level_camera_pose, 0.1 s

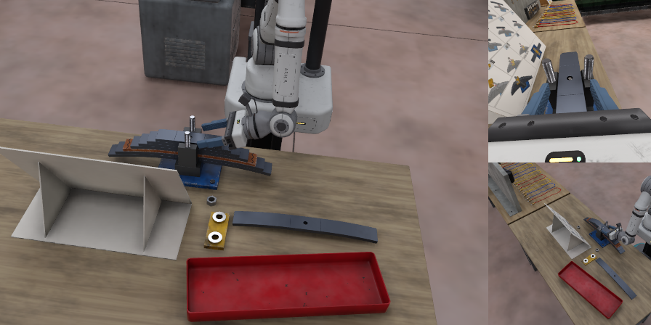R -57 926 1129, -93 35 10, 11 1 99, 66. Base. Camera 1059, 4 67 74, 100 -6 0
R486732532407535510511501599066 B500500500

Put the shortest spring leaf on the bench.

R485734532407536510511501599066
